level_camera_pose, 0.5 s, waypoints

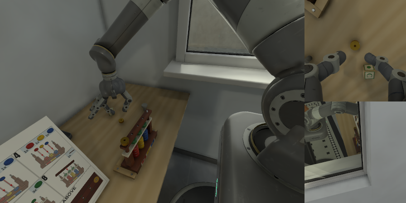R -189 423 526, 0 100 0, -97 0 -26, 36, tips 0 -30 175, 30 125 157, 0 29 178, -30 125 157. Base. Camera 511, -3 59 81, 100 5 0
R453606381500600500403500474036t500500500i500500500m500500500r500500500 B500500500

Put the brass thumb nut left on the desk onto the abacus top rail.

R453622382500600500410500456036i500500501m500499500
